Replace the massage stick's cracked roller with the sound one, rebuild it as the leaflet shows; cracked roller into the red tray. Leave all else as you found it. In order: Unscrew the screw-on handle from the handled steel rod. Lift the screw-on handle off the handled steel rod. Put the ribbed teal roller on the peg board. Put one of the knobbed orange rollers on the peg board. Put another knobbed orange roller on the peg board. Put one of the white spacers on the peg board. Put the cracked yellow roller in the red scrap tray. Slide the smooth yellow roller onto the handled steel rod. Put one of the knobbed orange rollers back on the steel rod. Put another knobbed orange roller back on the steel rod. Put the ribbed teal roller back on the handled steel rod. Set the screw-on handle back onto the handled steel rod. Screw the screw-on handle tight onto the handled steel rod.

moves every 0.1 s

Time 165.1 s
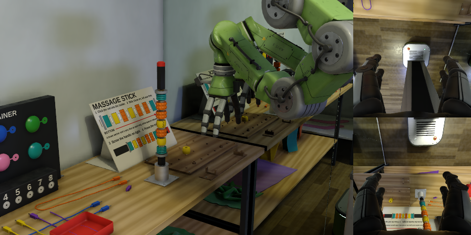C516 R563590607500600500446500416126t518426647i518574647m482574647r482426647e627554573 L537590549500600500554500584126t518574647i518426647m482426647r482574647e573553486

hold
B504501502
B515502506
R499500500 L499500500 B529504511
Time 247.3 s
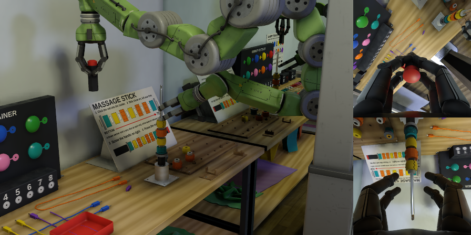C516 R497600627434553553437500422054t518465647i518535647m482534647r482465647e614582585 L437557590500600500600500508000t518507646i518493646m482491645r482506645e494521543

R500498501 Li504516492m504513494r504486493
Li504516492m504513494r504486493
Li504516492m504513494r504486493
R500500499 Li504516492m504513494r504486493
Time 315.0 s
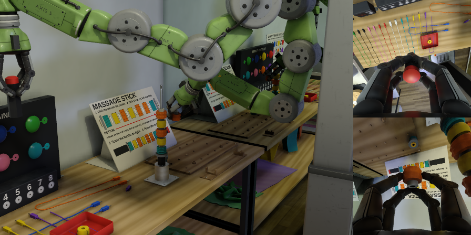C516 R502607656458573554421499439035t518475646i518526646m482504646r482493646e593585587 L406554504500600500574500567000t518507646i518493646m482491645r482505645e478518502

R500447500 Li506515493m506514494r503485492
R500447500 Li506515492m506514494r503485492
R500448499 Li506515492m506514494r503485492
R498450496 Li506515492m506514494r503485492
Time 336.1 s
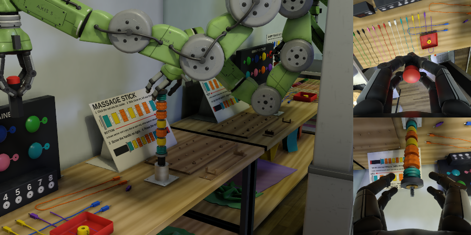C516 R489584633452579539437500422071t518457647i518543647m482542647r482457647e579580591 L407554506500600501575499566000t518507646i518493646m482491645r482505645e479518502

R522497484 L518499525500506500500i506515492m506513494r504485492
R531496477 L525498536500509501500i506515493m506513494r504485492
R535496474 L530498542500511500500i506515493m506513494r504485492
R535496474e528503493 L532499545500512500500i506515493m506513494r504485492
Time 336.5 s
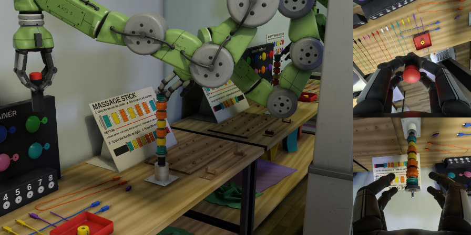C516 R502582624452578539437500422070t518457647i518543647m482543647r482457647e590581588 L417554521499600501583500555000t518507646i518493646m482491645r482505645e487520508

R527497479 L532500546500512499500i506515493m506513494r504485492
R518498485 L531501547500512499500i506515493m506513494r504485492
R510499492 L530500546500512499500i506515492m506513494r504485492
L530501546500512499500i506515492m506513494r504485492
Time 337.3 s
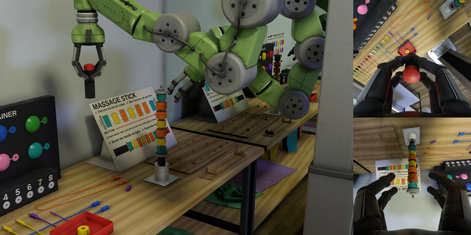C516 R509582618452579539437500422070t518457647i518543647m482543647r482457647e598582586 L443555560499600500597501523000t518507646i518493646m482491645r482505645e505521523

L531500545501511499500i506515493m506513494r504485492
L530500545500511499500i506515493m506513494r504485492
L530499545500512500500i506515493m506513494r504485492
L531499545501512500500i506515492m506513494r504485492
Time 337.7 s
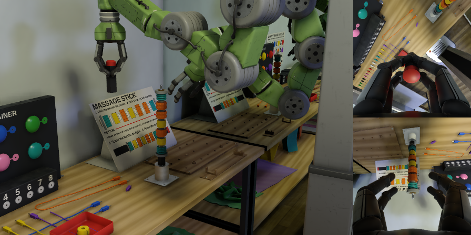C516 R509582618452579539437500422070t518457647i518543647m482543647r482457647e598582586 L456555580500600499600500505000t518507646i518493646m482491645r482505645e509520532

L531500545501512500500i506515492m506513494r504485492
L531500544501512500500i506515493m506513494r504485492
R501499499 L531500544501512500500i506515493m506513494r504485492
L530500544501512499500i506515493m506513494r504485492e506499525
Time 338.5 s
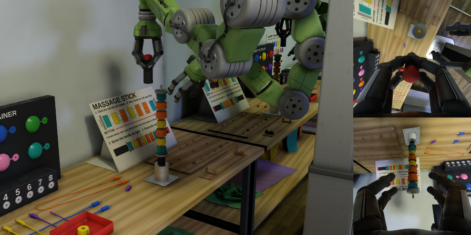C516 R509582618452579539437500422070t518457647i518543647m482543647r482457647e598582586 L481556620500600499595499470000t518507646i518493646m482491645r482505645e516519554

L527500538501511500500i506515492m506513494r504485492
L522501531502508500500i506515493m506513494r504485493
L514504520502505500500i506515493m506513494r504485493
L508506511i506515493m506513494r504485492
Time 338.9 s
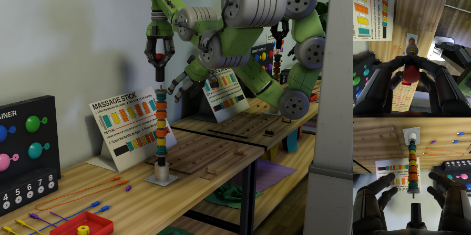C516 R509582618452579539437500422070t518457647i518543647m482543647r482457647e598582586 L490558632501600499592499460000t518507646i518493646m482491645r482505645e519519564

L503506504i506515493m506513494r504485492
L501503500i506515493m506513494r504485492
Li506515493m506513494r504485492
Li506515493m506513494r504485492
Li506515493m506513494r504485492
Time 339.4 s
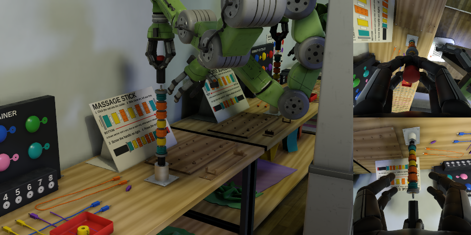C516 R509582618452579539437500422070t518457647i518543647m482543647r482457647e598582586 L490559633501600500592500460000t518507646i518493646m482490645r482505645e519520565

Li506515493m506513494r504485492
Li506515493m506513494r504485492
Li506515493m506513494r504485492
Li506515493m506513494r504485492
L501499498i506515492m506513494r504485492
Li506515492m506513493r504485492
Li506515493m506513494r504485492
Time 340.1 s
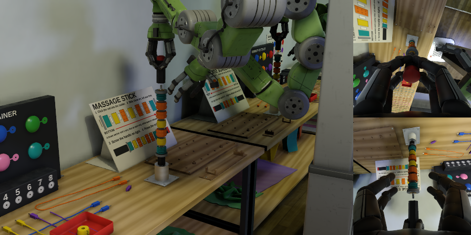C516 R509582618452579539437500422070t518457647i518543647m482543647r482457647e598582586 L490559633501600500592500460000t518507646i518493646m482491645r482505645e519520565

L500499498i506515493m506513494r504485492
R500499497 L499499497i506515492m506513494r504485492
Li506515492m506513494r504485492
L500500497i506515492m506513494r504485492
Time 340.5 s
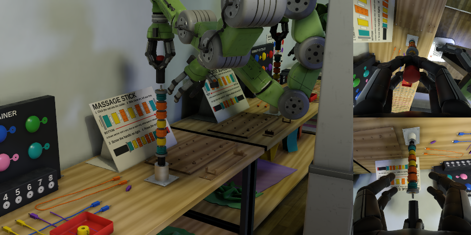C516 R509582618452579539437500422070t518457647i518543647m482543647r482457647e598582586 L490559633501600500592500460000t518507646i518493646m482490645r482505645e519521565

R500499498 Li506515492m506513494r504485492
Lt499490495i506515492m506513494r504485492
Li506515492m506513494r504485492
L501500498i506515493m506513494r504485492
L502503498i506515493m506513494r504485492
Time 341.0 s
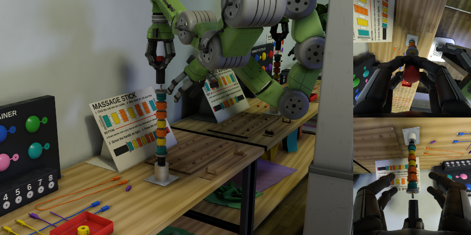C516 R509582618452579539437500422070t518457647i518543647m482543647r482457647e598582586 L490560633501600500592500460000t518506646i518493646m482490645r482505645e519521565

L502504498i506515493m506513494r504485492
L501504498i506515492m506513494r504485492
L501504498i506515492m506513494r504485492
L500504498i506515493m506513494r504485492
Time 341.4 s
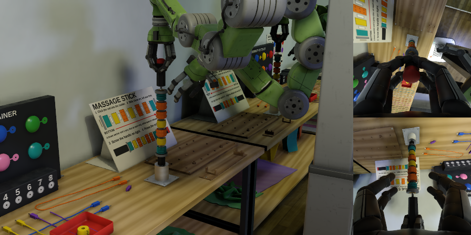C516 R509582618452579539437500422070t518457647i518543647m482543647r482457647e598582586 L490562633501600500592500460000t518506646i518493646m482490645r482505645e519523565

L500503498i506515493m506513494r504485492
L499503498500501500500i506515493m506513494r504485492
L499502498500505501500i506515493m506513494r504485492
L499500498500511501500i506515493m506513494r504485492
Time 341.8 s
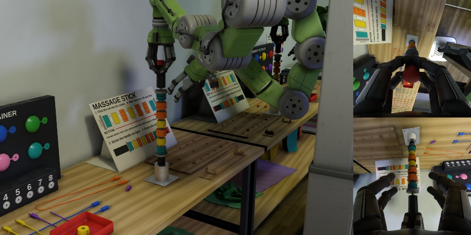C516 R509582618452579539437500422070t518457647i518543647m482543647r482457647e598582586 L490563633500600500590500456000t518506646i518493646m482491645r482505645e519524565

L499500498500520500500i506515493m506513494r504485492
L499500498500530500500t499491496i506515492m506513494r504485492e500492499
L499500498500540500500i506515492m506513494r504485492
L500500498500549500500i506515493m506513494r504485492
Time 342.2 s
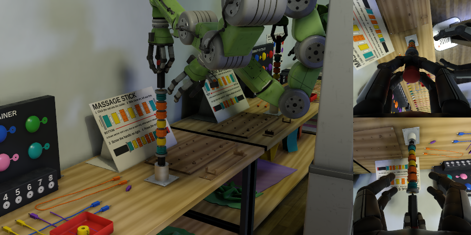C516 R509582618452579539437500422070t518457647i518543647m482543647r482457647e598581586 L490563633501600500558500418000t518506646i518493646m482491645r482505645e519521564

L500500498500553500500i506515493m506513494r504485492
L500500499500554500500i506515493m506513494r504485492e500496500
L500500499500554500500i506515493m506513494r504485492
L500500498500553500500i506515493m506513494r504485492e500499500
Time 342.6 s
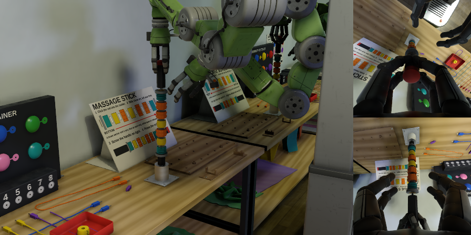C516 R509582618452579539437500422070t518457647i518543647m482543647r482457647e598581586 L490563633501600500481500402000t518506646i518493646m482491645r482505645e520518564

L500500498500553500500i506515493m506513494r504485492e500502501
L500500499500554500500i506515492m506513494r504485492
L500500499500554500500i506515492m506513494r504485492e500499500
L501500498501554500500i506515492m506513494r504485492e500502500
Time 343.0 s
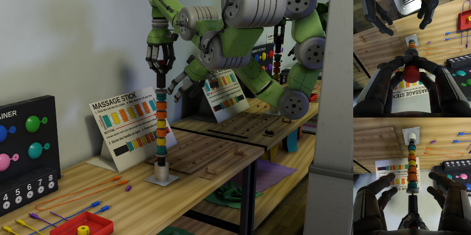C516 R509582618452579539437500422070t518457647i518543647m482543647r482457647e598582586 L490563633500600499416500445000t518506646i518493646m482491645r482505645e520518564

L501500498501554500500i506515493m506513494r504485492e500502500
L501500499500554500500i506515493m506513494r504485492e500501501
L501500498500554500500i506515493m506513494r504485492e500500501
L501500498500553500500i506515493m506513494r504485492e500501500
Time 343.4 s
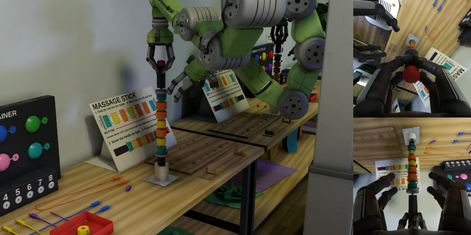C516 R509582618452579539437500422070t518457647i518543647m482543647r482457647e597582586 L490563633500600499402500522000t518506646i518493646m482491645r482505645e520518564

L501500498500554500500i506515493m506513494r504485492e500500500
L501500498500554500500i506515493m506513494r504485492e500500500
L501500498501554500500i506515493m506513494r504485492e500501499
L501500497501554500500i506515493m506513494r504485492e500502499
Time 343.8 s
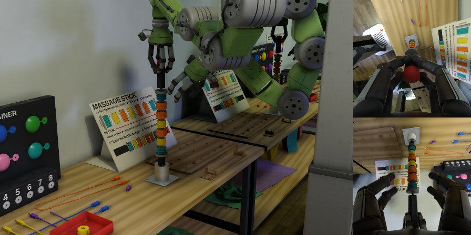C516 R509582618452579539437500422070t518457647i518543647m482543647r482457647e598582586 L490564633500600500448500586000t518506646i518493646m482491645r482506645e520518564

L501500497500553500500i506515493m506513494r504485492e500502500
L501500498500553500500i506515493m506513495r504485492e499501501
L500500497500554500500i506515493m506513495r504484492e499501500
L500500497500554500500i506515493m506513494r504485492e499502500
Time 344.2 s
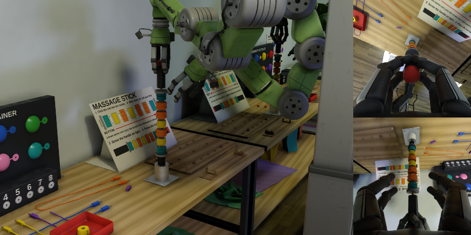C516 R509582618452579539437500422070t518457647i518543647m482543647r482457647e597582586 L490564633499600500525500597000t518507646i518494646m482491645r482506645e520519564

L500500497500553500500i506515493m506512494r504484492
L500500497500553500500i506515493m506512494r504484492e499500500
Re501498500 L500500497500554500500i506515493m506512495r504484492e499503500
L500500497500553500500i506515493m506512495r504484492
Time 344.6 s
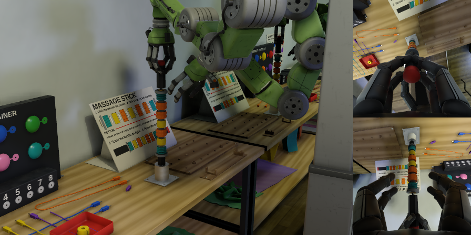C516 R509581618452579539437500422070t518457647i518543647m482543647r482457647e597582587 L490564633499600500587500549000t518507646i518493646m482491645r482506645e520519563

L500500498500544500500i506515493m506512495r504484492e499496500
L500500498500532499500i506515493m506512494r504484492e498500501
L499500498500517499500i506515493m506513494r504484492
L499500498500506500500i506515493m506513494r504484492
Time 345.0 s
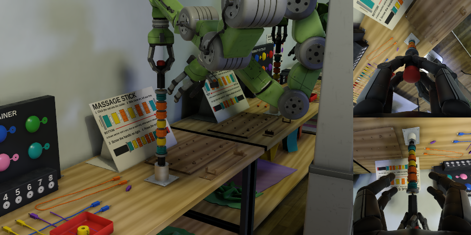C516 R509582618452579539437500422070t518457647i518543647m482543647r482457647e598582586 L490564633500600500599500512000t518507646i518493646m482491645r482506645e520518563

Li506515493m506512494r504484492
Li506515493m506512494r504484492
Lt499492497i503512495m503510496r503487494
L500500497500499500500t500497499i502505498m502504499r501495498
L500500497500497500500t500501500i500499500m500499500r500501500
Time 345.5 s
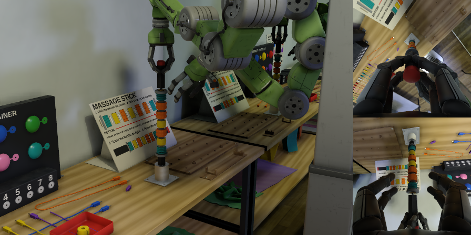C516 R509582618452579539437500422070t518457647i518543647m482543647r482457647e598582586 L490564633500600500599500512000t519507646i518493646m482490646r482506646e520518563

L499500498500496500500i500499500m500499500r500501500
L500500498500496500500t500502500i500498500m500498500r500501500
L500500498500495500500t500502500i500497500m500498500r500502500
L500500498500493500500t500506500i500493500m500494500r500505500
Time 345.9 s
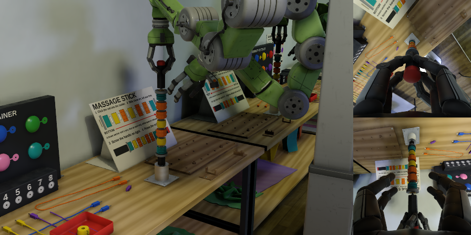C516 R509582618452579539437500422070t518457647i518543647m482543647r482457647e598582586 L490564633500600500598500519003t519510646i518491646m482488646r482509646e520518563

L500499498500486500500t499510499i500488500m500489500r500511500
L501499498500477500500t499511500i500488501m500492501r500512501
L501499498500464500500t500506500i500492501m500497501r500509501
L501499498500452500500t500501501i500499501m500501501r500502501
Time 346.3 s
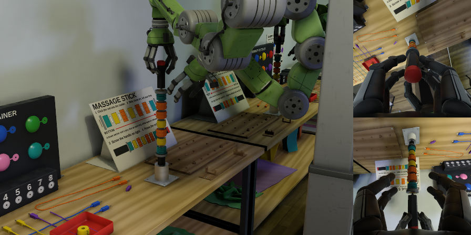C516 R509582618452579539437500422070t518457647i518543647m482543647r482457647e598582586 L490564633500600500581500558025t518521646i518479646m482480647r482520646e520520564

L501499499500447501500t500498500
L501499499500446501500t500498500m500501500e499504502
L501499499500446500500r500499500e500498501
L500499498500446500500e499498500
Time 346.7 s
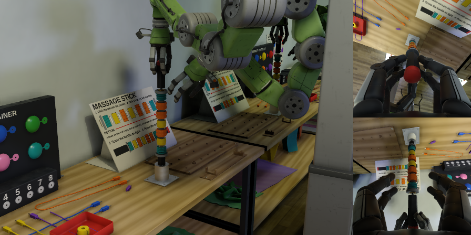C516 R509582618452579539437500422070t518457647i518543647m482543647r482457647e598581586 L490564633500600500515500599021t518519646i518481647m482481647r482519647e520522564

L500499498500446500500e499500501
L501499498500446500500e499499500
L501499498500446500500e500499500
L501499498500446500500e499500501
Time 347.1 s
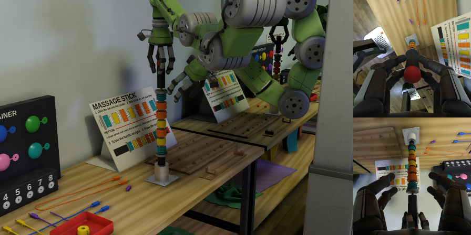C516 R509582618452579539437500422070t518457647i518543647m482543647r482457647e598581586 L490564633500600500439500579021t518518646i518481647m482481647r482519647e520522564

L500499499500446500500e499500501
L500499499500445500500e499499501
L501500498500445500500e499500501
L501499498500446500500e500499500
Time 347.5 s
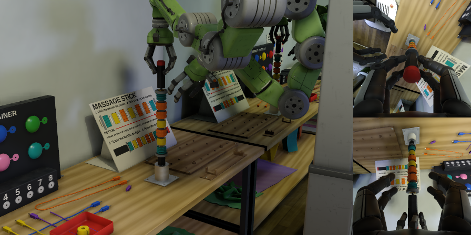C516 R509582618452579539437500422070t518457647i518543647m482543647r482457647e598582586 L490564633500600500400500509021t518518646i518481647m482481647r482519647e519522565

L500499498500447500500e499499501
L500499498500446500500e499499501
L501499498500446500500e499499501
L501499498500445500500e499500501
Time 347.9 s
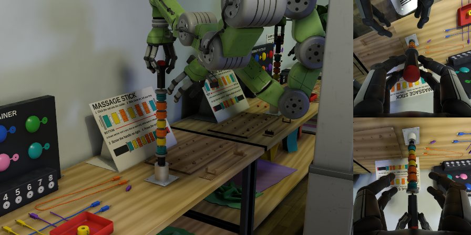C516 R509582618452579539437500422070t518457647i518543647m482543647r482457647e598581586 L490563633500600500424500435021t518518646i518481647m482481647r482519647e519522565

L501500498500446500500e499501501
L500499498500446500500e499500500
L500499498500446500500e499500500
L500499498500446500500e499500499
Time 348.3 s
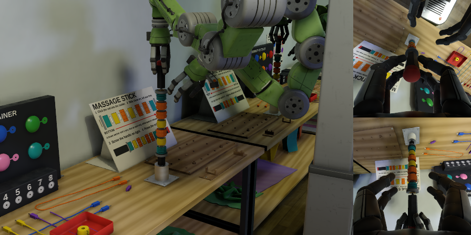C516 R509582618452579539437500422070t518457647i518543647m482543647r482457647e598582586 L490563633501600500495500400021t518518646i518481647m482481647r482519647e519522565

L501499498500446500500e500500500
L501499499500446500500e500500500
L501499499500446500500e500501499
L500499498500447500500
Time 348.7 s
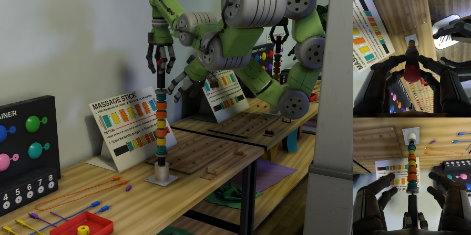C516 R509582618452579539437500422070t518457647i518543647m482543647r482457647e598582586 L490563633501600500568499427021t518518646i518481647m482481647r482519647e519522565

L500499498500455500500
L500499498500467501500
L501499498500482501500
hold
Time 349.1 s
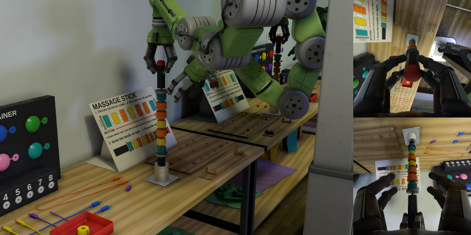C516 R509582618452579539437500422070t518457647i518543647m482543647r482457647e598582586 L490563633500600500592500460021t518518646i518481647m482481647r482519647e519525565

hold
hold
L500499499501502500500t500496500i500505500m500505500r500495500
L500499499501505500500
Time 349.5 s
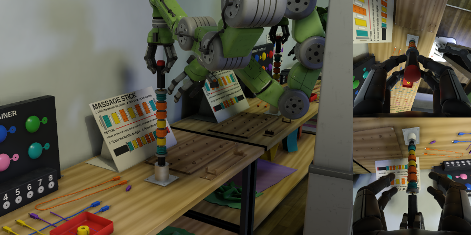C516 R509582618452579539437500422070t518457647i518543647m482543647r482457647e598582586 L490563633500600501591500458017t518516646i518483647m482484647r482517647e519525565

L500500498500508500500t500496500i500506500m500505500r500495500
L501499498500511500500t500496500i500506500m500506500r500495500
L501499498500517500500t500501500i500506500m500505500r500494500
L501499498500525500500t500501500i500501499m500506499r500499499
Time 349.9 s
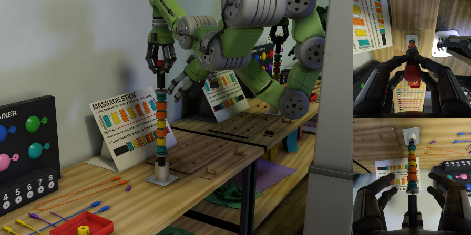C516 R509582618452579539437500422070t518457647i518543647m482543647r482457647e598582586 L490563633500600500580500440011t518514647i518487648m482489647r482512647e519525565

L500499498500537500500t500497499i500507497m500504498r500495498e500490499
Re499500500 L500500498500548500500t500492498i500512495m500509496r500490496
L501499498500553500500t500489496i500516493m500513494r500485494
L501499498500554500500t500490496i500515493m500512494r500486494
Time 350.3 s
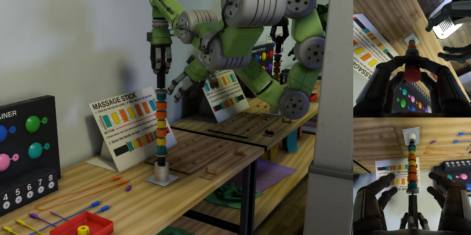C516 R509582618452579539437500422070t518457647i518543647m482543647r482457647e598582586 L490564633500600500521500402002t519509645i518492646m482494645r482507645e520520564

L501499498500554500500r500488494
L501499498500554500500e499497500
L500498497500554500500e499501501
L500498497500554500500e499501501
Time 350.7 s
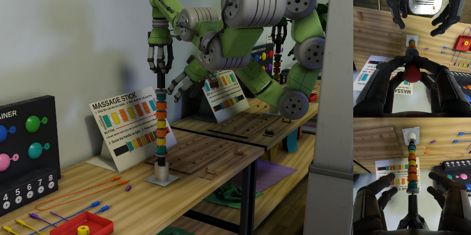C516 R509582618452579539437500422070t518457647i518543647m482543647r482457647e598582586 L490564633500600500444500417000t519508645i518492645m482494645r482507645e520519564

L500498498500554500500e499499501
L500498497500553500500e499499501
L500498497500554500500e499499501
L500498498500554500500e499499501
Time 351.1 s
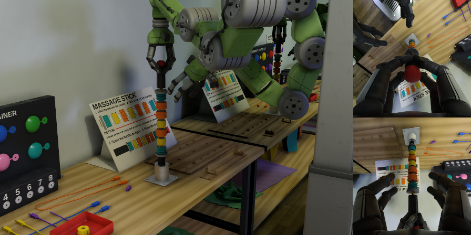C516 R509582618452579539437500422070t518457647i518543647m482543647r482457647e598582586 L490564633500600499402500482000t519508645i518492645m482494645r482507645e520519564

L500498498500554500500e500499501
L500498497500554500500e500499500
L500498497500554500500
L500498498501554500500e500498500
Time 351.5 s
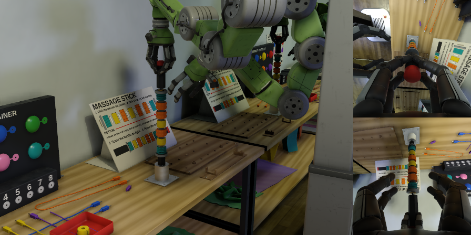C516 R509582618452579539437500422070t518457647i518543647m482543647r482457647e598582586 L490564633500600499419500559000t519508645i518492645m482494645r482507645e520518564

L500498498501554500500e499501500
L500498497500554500500e499501501
L500498498500554500500e499500501
L500498498500554500500e499500500
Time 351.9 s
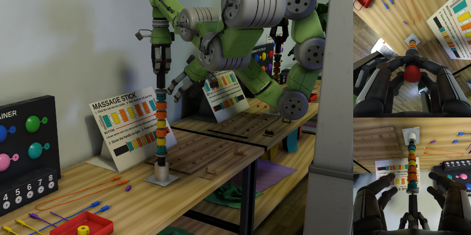C516 R509582618452579539437500422070t518457647i518543647m482543647r482457647e597582587 L490564633500600499486501599000t519508645i518493645m482494645r482508645e520519564

L500498498501555500500e500500500
L500498498501555500500e499500500
L500498498501554500500e499500501
L500498498500553500500e499498500
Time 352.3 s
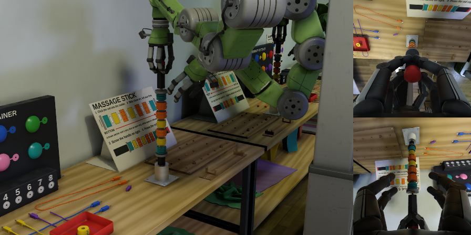C516 R509582618452579539437500422070t518457647i518543647m482543647r482457647e597582587 L490564633500600500562500578000t519508645i518493645m482494645r482508645e520519563

L500498498500553500500e499498501
L500498499501553500500
L501498498501544500500e500496499
L501498498500531500500e499500501
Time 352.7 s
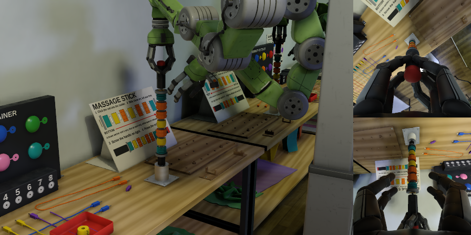C516 R509582618452579539437500422070t518457647i518543647m482543647r482457647e597582586 L490564633500600501597500526000t519508645i518493645m482494645r482508645e520518563

Re501498500 L501498498500516500500
L500498498500505500500
L501498498
hold
hold
